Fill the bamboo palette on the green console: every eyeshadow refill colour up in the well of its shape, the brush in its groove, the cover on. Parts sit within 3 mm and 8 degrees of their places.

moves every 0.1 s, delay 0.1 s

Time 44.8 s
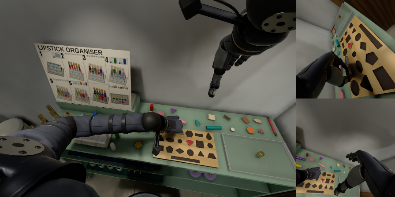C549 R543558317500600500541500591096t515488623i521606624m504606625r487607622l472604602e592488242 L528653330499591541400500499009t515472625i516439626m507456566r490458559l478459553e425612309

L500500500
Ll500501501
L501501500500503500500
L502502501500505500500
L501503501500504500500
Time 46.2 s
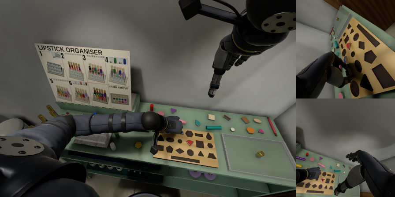C549 R543558317500600500541500591096t515488623i521606624m504606625r487607622l472604602e592488242 L528654330502591541400500504013t515475625i515438626m507456567r490458560l478460554e424611310

Lt500501500r500500502l500500502
Lt500499500i500491500m499499503r500500503
Lt500498500i500495499m499500502r500500503l500500502
Lm500500502
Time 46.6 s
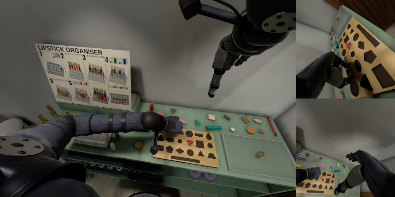C549 R543558317500600500541500591096t515488623i521606624m504606625r487607622l472604602e592488243 L528654330502591541400500504018t515476625i515431626m506456570r490459562l478460556e424611310

L500500500t500498500i500498500m500500502r500500502l500500502
Lt501498499m500500502r500500502
L500497500t501498499m500500502
L500494500i500500501m500500502r500501501l501500501
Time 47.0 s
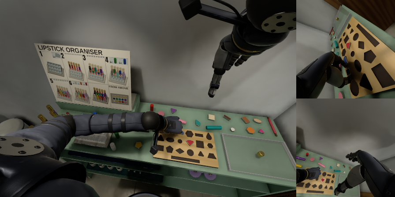C549 R543558317500600500541500591096t515488623i521606624m504606625r487607622l472604602e592488242 L528654330501591541400500504017t515474624i515430625m506456572r490459565l478460558e424611310

L500493500i500501500
Lt500501501i500502500m500500501
Li500503500l500501501
hold
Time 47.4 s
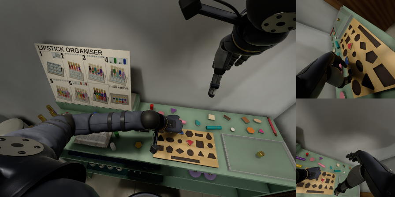C549 R543558317500600500541500591096t515488623i521606624m504606625r487607622l472604602e592488242 L528652330502591541400500504016t515474624i515430625m506456574r490460566l479460559e424610310

hold
L499499504498498500500t500509500i500492500
L498498509497495500500t500513500i500488500
L496498515494491500500
